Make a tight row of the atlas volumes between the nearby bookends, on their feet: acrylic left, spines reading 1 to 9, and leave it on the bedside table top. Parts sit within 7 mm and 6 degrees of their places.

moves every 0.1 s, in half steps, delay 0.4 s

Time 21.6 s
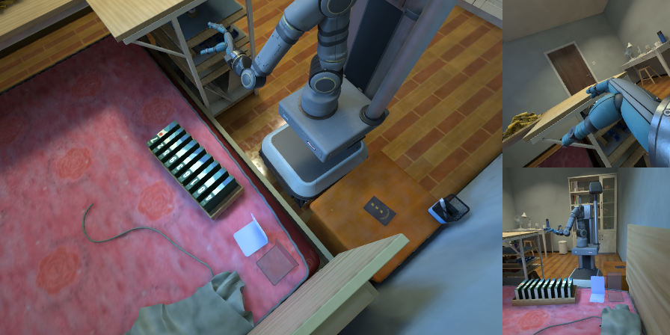C566 R451646429405506530527471592081t513490603i518589604m503590605e540595398

hold
B501496501
B504485505
B508469511
B512455516
R496502502 B514446519
B516441520
B516440521
B515444520
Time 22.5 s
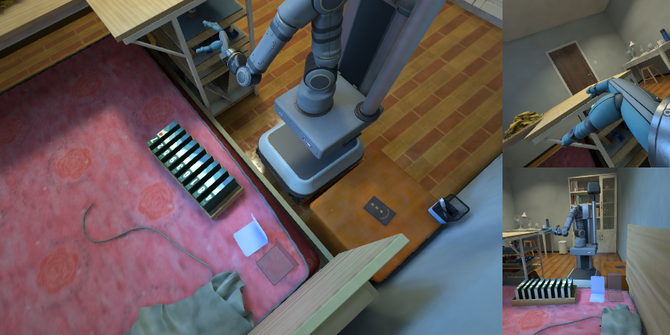C566 R443646434404506527524471593081t513490603i518589604m503590605e532595405

B512453516
B509467511
B505482506
hold
hold
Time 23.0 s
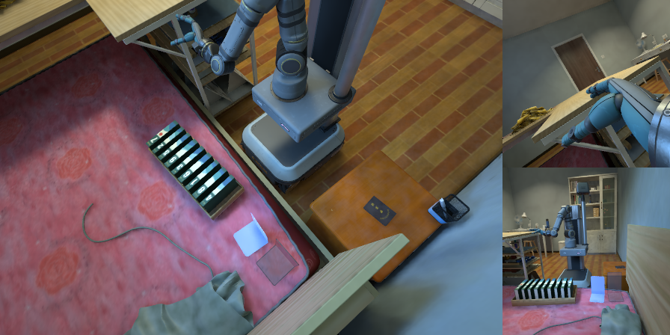C566 R419646445402506521518472594081t513490603i518589604m503590605e510595422

hold
hold
hold
R498502499
R499510495500502496500
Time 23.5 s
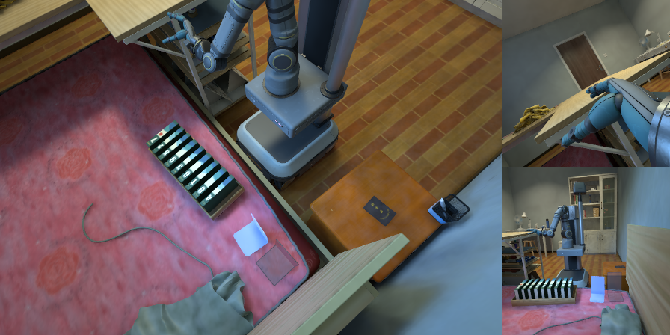C566 R415646446402506520517471594081t513490603i518589604m503590605e507595424

R498522487501504491500
R501538479503506483500
R502554469507508476500
R507572457510510468500
R509584438515508463500e434518477
R508590405517496459500e432522462
R509590363520480458500e435528445
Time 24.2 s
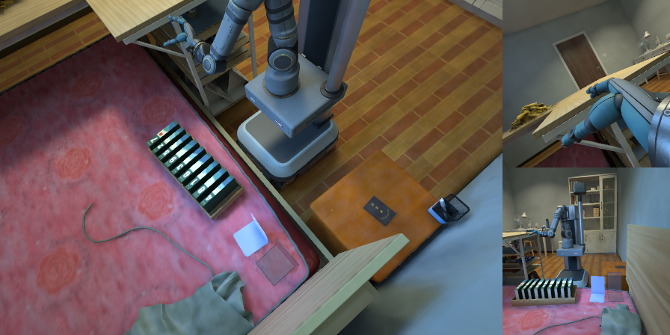C566 R416650444403511522518470594081t513490603i518589604m503590605e502595424

R515592327522466460500e441532432
R531598304526458460500e448542415
R556604293529452459500e462550400
R588610291536448459500e477558386
R623616299541444459500e498566375
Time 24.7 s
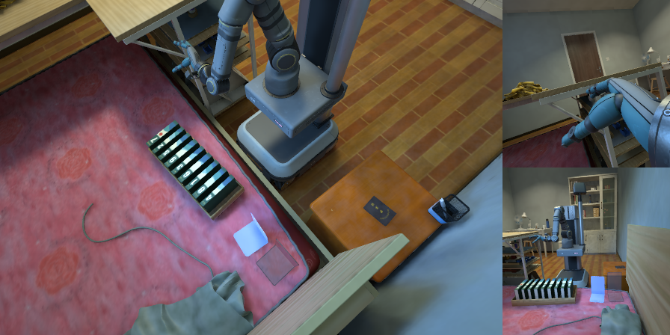C566 R418669426409533523506455589081t513490603i518589604m503590605e489600416

R655620315549442462500e519574367
R685620331551436465500e545580366
R713616331544424470500e574582372
R745612328529408471500e602580388
R780608339517396468500
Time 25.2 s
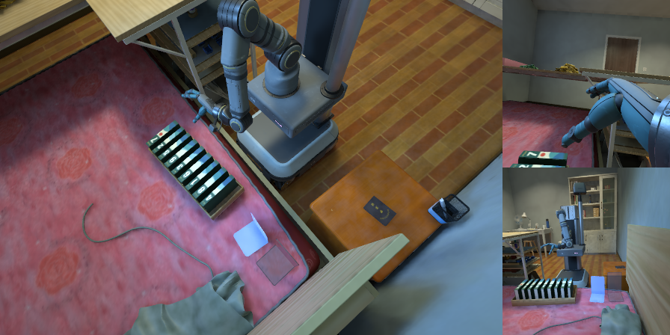C566 R434692383417556503462439570081t513490603i518589604m503590605e484613392

R807602376512392468500
R818596420509394466500
R798594438497404463500e647568469
R765594430478414454500e643560490
R734588416466424447500e636554507
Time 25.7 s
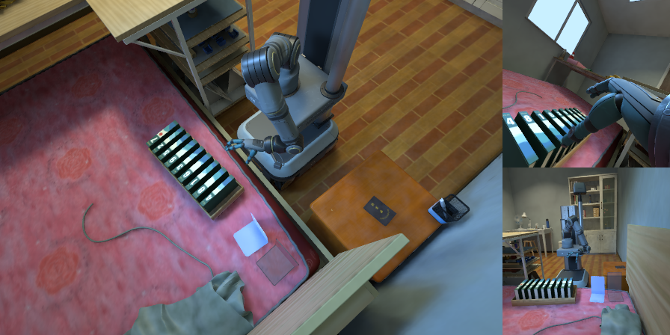C566 R483716347437574476423439517081t513490603i518589604m503590605e505630369

R717578418466428444500e623548520
R708562433471430448500e611542529
R697550455478432452500e598538535
R681536473482438459500e584530539
R661528492488444465500e571528538
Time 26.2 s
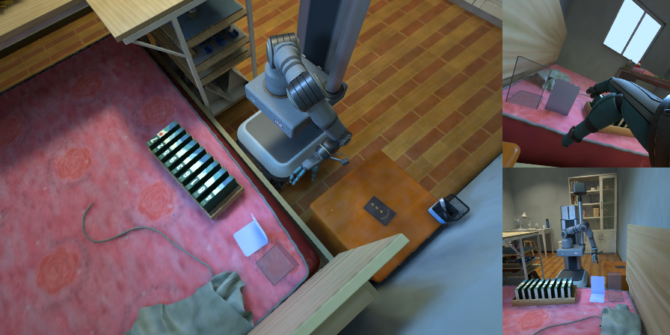C566 R542737330485580442414460467081t513490603i518589604m503590605e534644366

R636520502493452473500e557522534
R610514507496460479500e544518528
R579510508499470486500e530514520
R550504506499480490500e521510515
Re511502509
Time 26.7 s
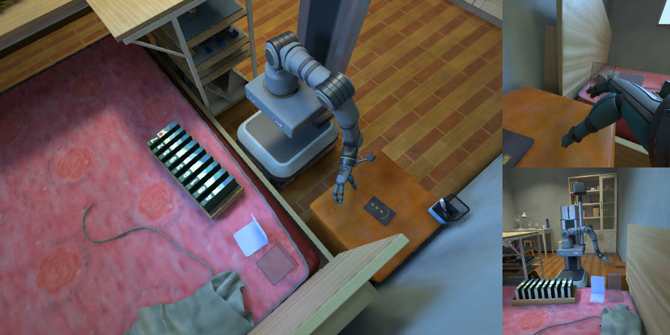C566 R582746323535568436427478435081t513490603i518589604m503590605e552651374

R509498501
hold
hold
hold
hold
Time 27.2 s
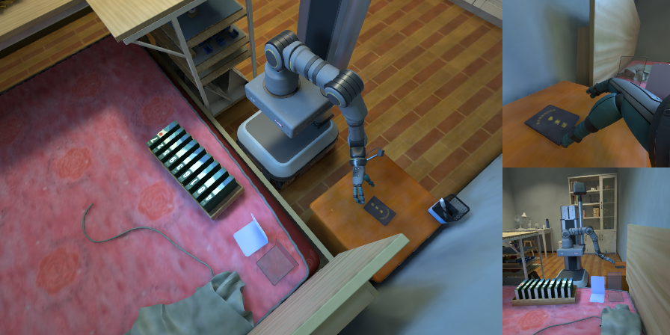C566 R597748325552564443438482424081t513490603i518589604m503590605e557653377

hold
R497498501
R497496501
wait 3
R498502499t500502501i500498501m500497500
R500506500t500508501i500492501m500492500
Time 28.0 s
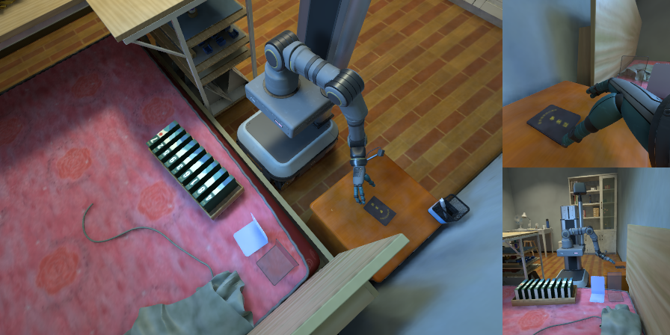C566 R597748325552564443438483424081t513490603i518589604m503590605e557653377

R500512500t500511501i500489501m500488500
R502518501t500512500i500488500m500488500
R502520501t500512500i500489500m500488500
R503520502t500512500i500489500m500488500
R503520502500498500500t500514500i500488500m500488500
R503520502t500502500i500499500m500498500
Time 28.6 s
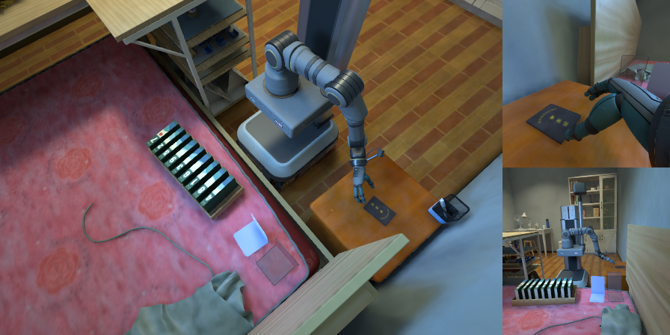C566 R597750325552564443438483424065t513501605i518577605m503578605e557654377

R502522501t500510499i500495499m500497499
R503522502t500501500i500497500m500497500
R503522502t500503500i500495500m500495500
R504520500t500501500i500499500m500500501
R508514495t501516497i500490498m500496499
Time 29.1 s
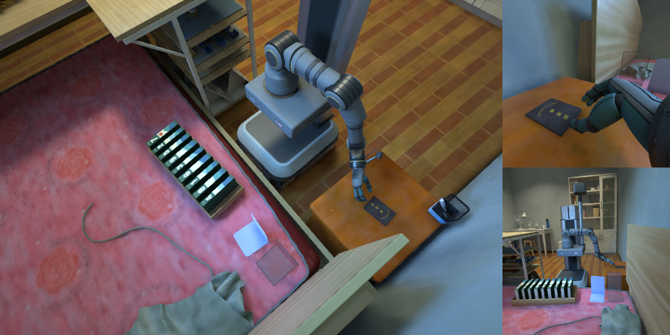C566 R598754325552564444438483423040t513514605i518566605m504566605e558659377

R512508488t500501500i500499500m500498500
R516504481t500506499i500495499m500496499
R520502479t499494501i500504501m500500501
R521500477
R521498477t500495501
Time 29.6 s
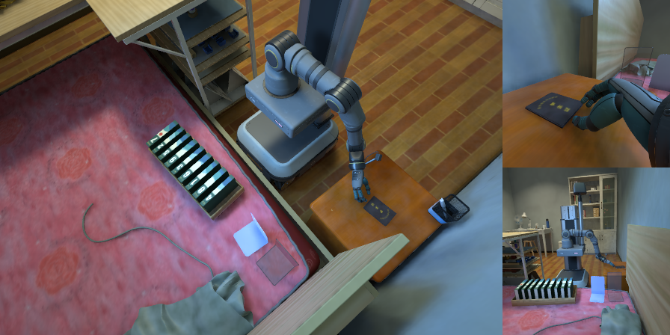C566 R599758324552564444438482423022t513524603i518557604m504561605e558663378

R519498481i500501500
R514498485m500500499
hold
R502498497
hold
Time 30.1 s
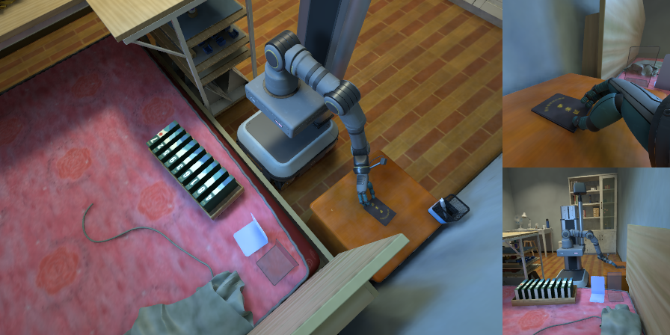C566 R604759320552564444438483423030t513519605i518561605m504561606e558666378

hold
R501504498
R502510497
R506510490
R513506482
R517506475t497499500m500500501
R520504475t496499500
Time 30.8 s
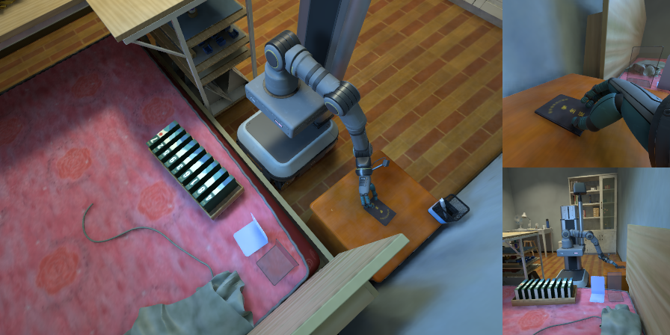C566 R605759319552564444438483423030t513518605i518561605m504561605e559668379

R515504479
R512504484t495498500m499501501
Rm499501501
R502506497t495498500
R501506498t495497500
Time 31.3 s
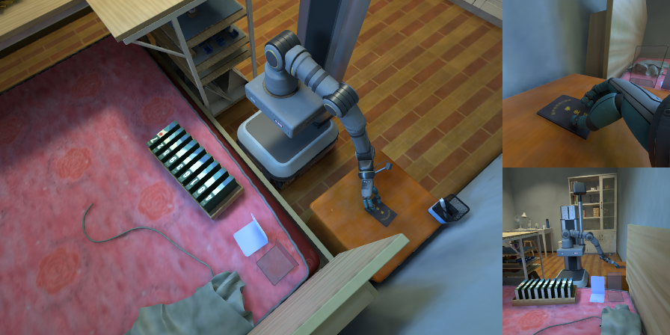C566 R608759315552564443438482423029t515519604i518561605m504560605e558671379

Rt495497500
R500506500t494497500m499502501
hold
R503506495
R510506487t494496500
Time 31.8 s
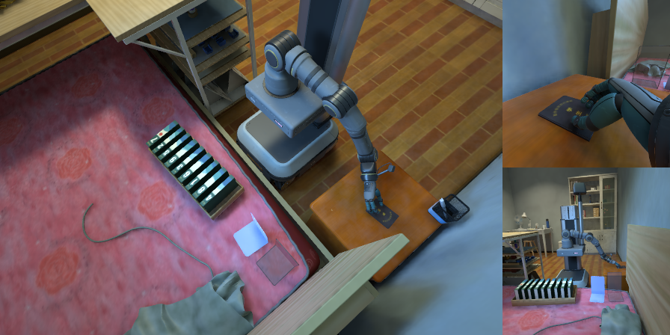C566 R609759313552564443438482423029t514519604i518561605m504560605e558672380

R515506479
R519504476t494496500
R513492482t494496500
R507472492m500502501
R490448501t494496500
R468430507t498498500m501499499
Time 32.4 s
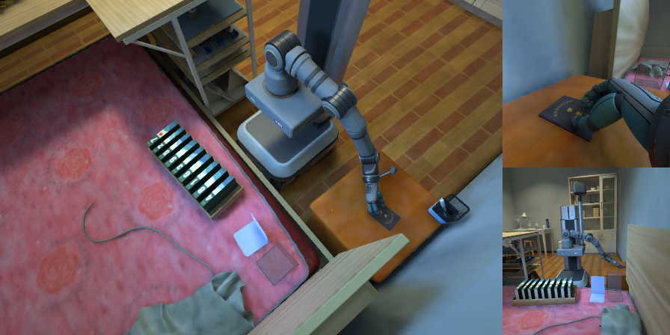C566 R611759310552564443438482423029t513519604i518561605m503560605e558675380

R436428501501502498500t503501500
R404440489502504497500t505502500
R382450476505506496500
R370456469505508496500t502502500
R364458465505508496500
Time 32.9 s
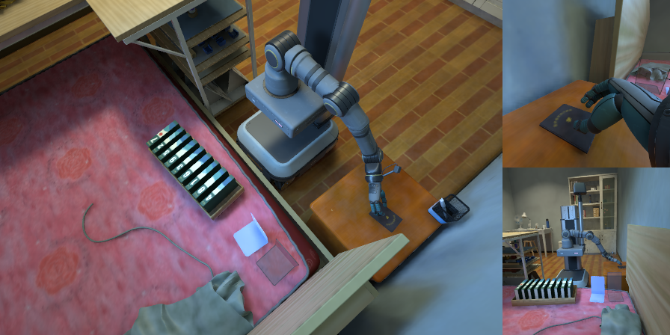C566 R608750310552564444438483423033t508515604i518561605m504561605e557663377

R363460467505508496500
R363462467503506495500e438440484
R365462468503506495500
R366464466505506496500
R366464466505508496500
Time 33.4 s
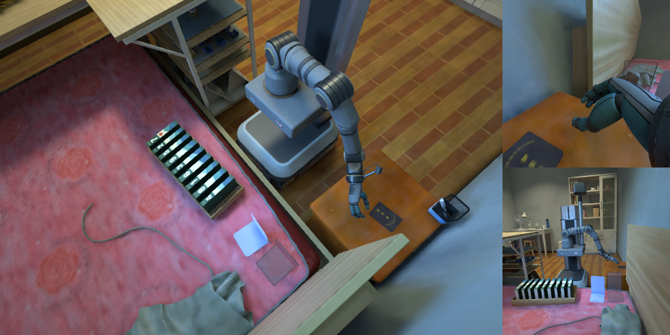C566 R582740304552564443435487426030t512518604i518561605m504561605e544646370

R365464468505508496500
R365464468505508496500
R365464468505506496500
R365464468505506496500
R365464468503506495500
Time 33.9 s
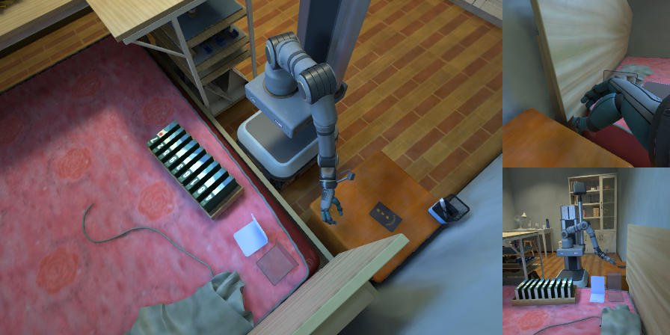C566 R555733297551564443431492428030t512518604i518561605m504561605e530635368

R365466468503506495500
R364468470503508495500e433482511
R364466470505508496500e436484513
R377476468
R398494467504504498500
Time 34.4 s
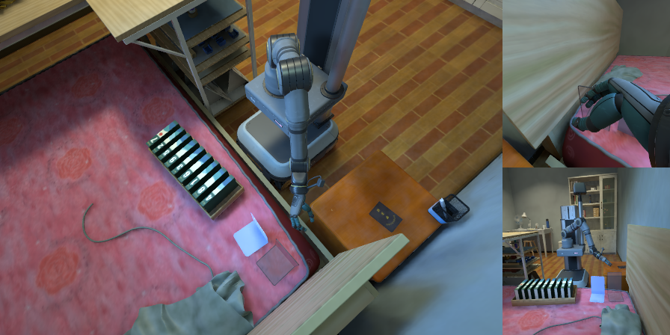C566 R527726290551564442427496432030t512518604i518561605m504561605e514628369

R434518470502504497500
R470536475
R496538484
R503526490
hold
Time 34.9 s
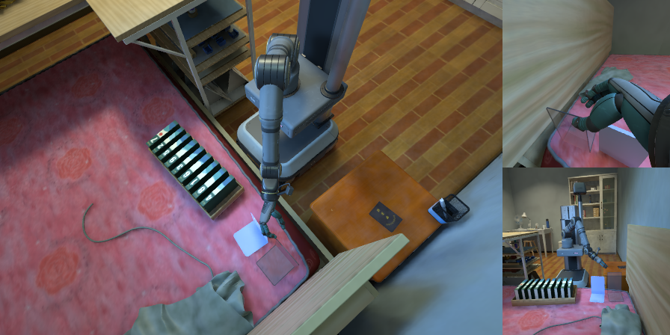C566 R503723283550565442424500434030t512518604i518561605m504561605e502628370

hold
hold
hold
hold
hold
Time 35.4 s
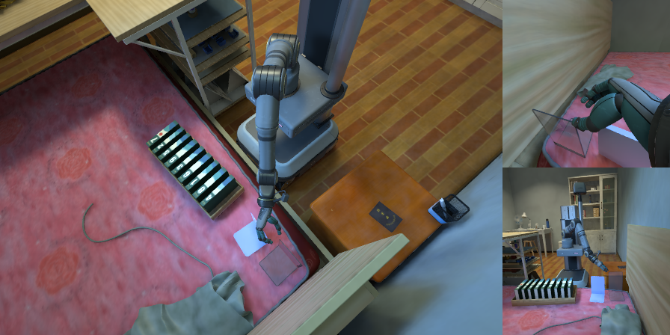C566 R503728280550564442424500435030t512518604i518561605m504561605e501633368

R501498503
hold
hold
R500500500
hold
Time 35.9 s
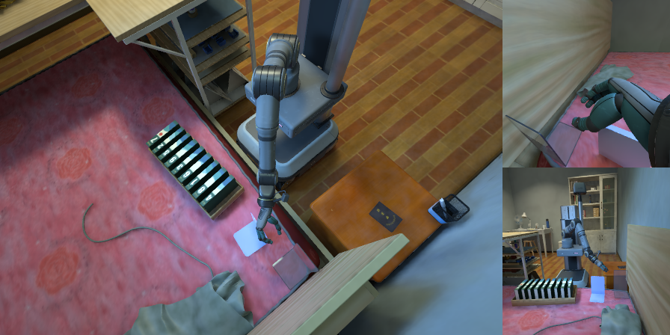C566 R503728281550564442424500435030t512518604i518561605m504561605e501633368

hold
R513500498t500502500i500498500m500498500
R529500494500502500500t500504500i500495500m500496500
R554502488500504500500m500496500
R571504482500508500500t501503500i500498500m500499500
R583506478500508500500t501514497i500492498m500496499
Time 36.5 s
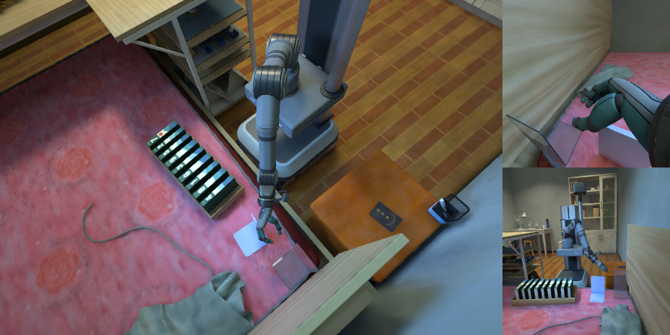C566 R503728281550564442424500435030t512518604i518560605m504560605e502633367

R585510474500508500500t500501500i500499500m499500500
R574518470t501509497i500493498m500496499
R561530464t500495501i500503501m500500501
R545538459
R536540459
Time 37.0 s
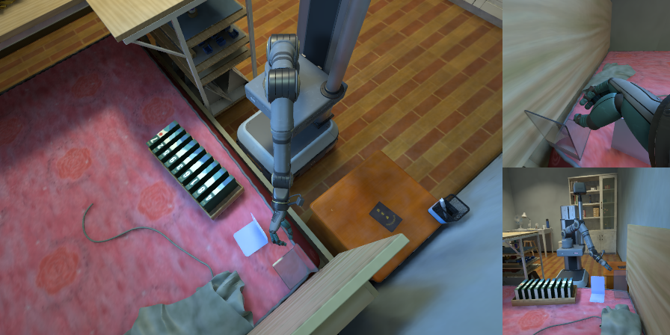C566 R517729277547564440421500438013t513528603i518552604m504556605e513636365

R533540461
R527538463
R522530471
R515520479
R509510489
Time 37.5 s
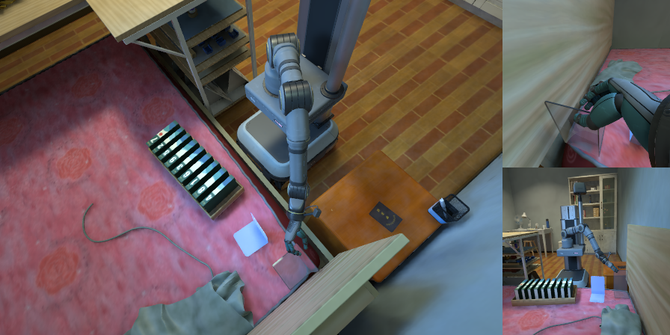C566 R528737269547564439421500439019t513524604i518555605m504555605e520647362

R505504496
hold
hold
Rt500502500i500497500m500497500
R499500502500502500500t500504500i500495500m500495500
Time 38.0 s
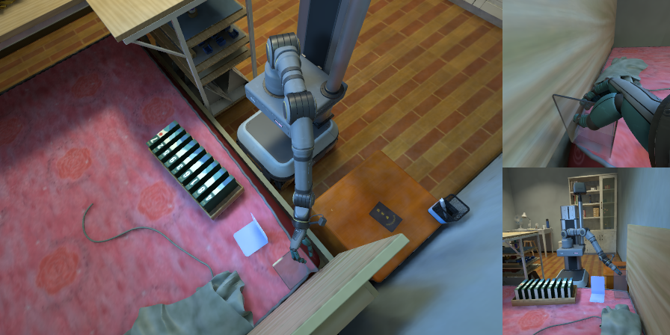C566 R531741264547564439421500439019t513523604i518555605m504555605e523654362

Ri500495500m500494500
Rt500504501i500495500m500494500
Ri500495500m500494500
Rt500504500i500494500m500494500
Rt500506500i500494500m500494500
Rt500506500i500495500
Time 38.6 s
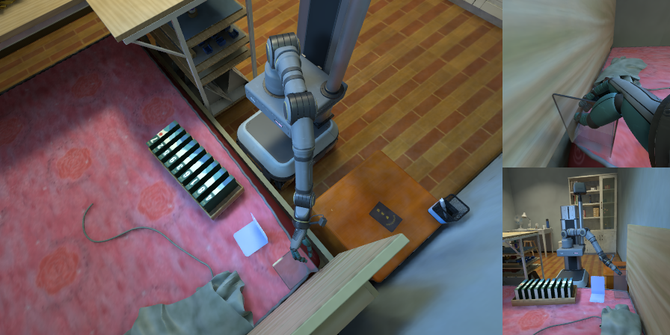C566 R531742264546564439420500440010t513527604i518550605m504549606e523655362

Rm500499499
Rt501513495i499491496m500494497
R497490505t503526486i498483491m501490494
R493478512t505534479i497477486m501487492e502472504
R484454523i498478487
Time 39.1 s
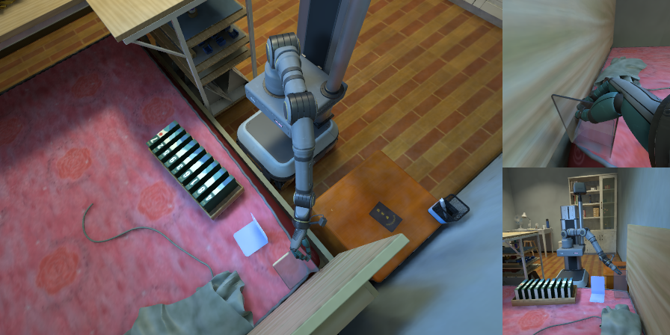C566 R531741264546564439420500440000t513531606i518544606m503544606e523654362

R475434534m499487492
R475410541i497477487
R480396544t504532481
R492384544
R498384543
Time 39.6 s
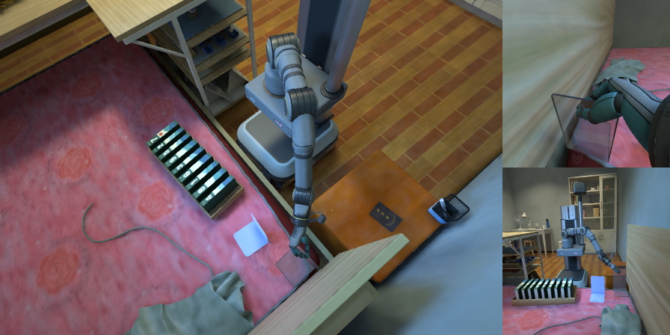C566 R529736267546564439420500440000t513534604i517542605m504543605e523647363

R502402536
R503430525
R503460514
R501482505
hold
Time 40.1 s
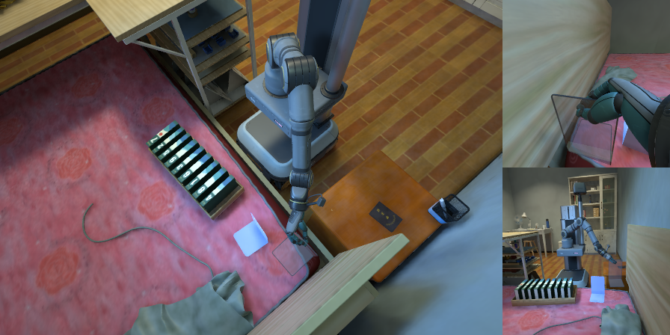C566 R527714276546564439420500440000t513534604i518543605m505543605e521625371

hold
hold
Re485500498
Re463502496
Re443504494
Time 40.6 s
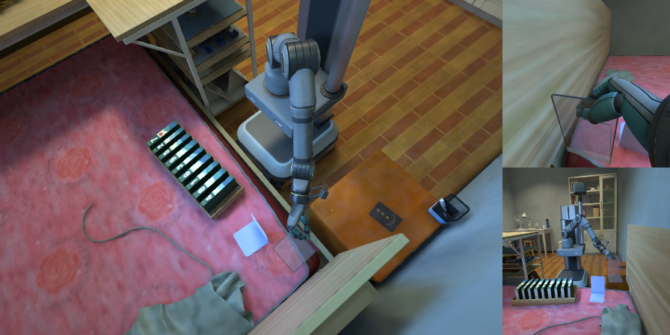C566 R527709278546564439420500440000t513534604i518543605m505543605e521621374

Re431508494
Re429512495
Re426518495
R504496505e437518497
R518496517e468506502
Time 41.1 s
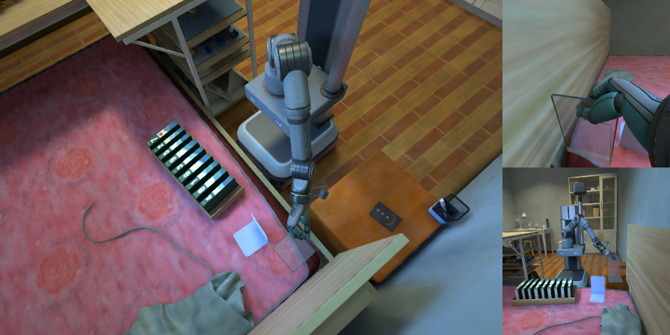C566 R528709278546565439420500440000t513534604i518543605m505543605e513622373

R541494534497500501500
R569494556
R592492572496502502500
R602492582498502503500
R607494585498502503500
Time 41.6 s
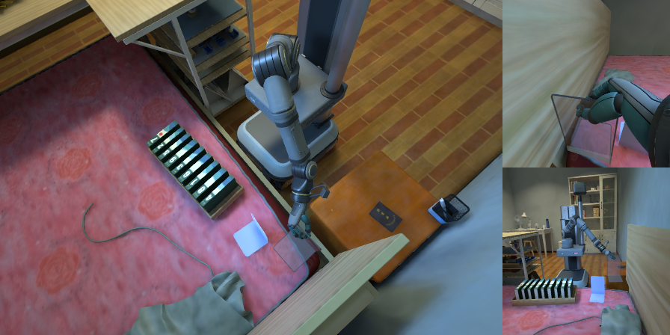C566 R530709280546564439420500440000t513534604i518543605m505543605e503623373

R607494585498502503500
R609494586
R607494585498504503500
R607494585
R607496585498502503500
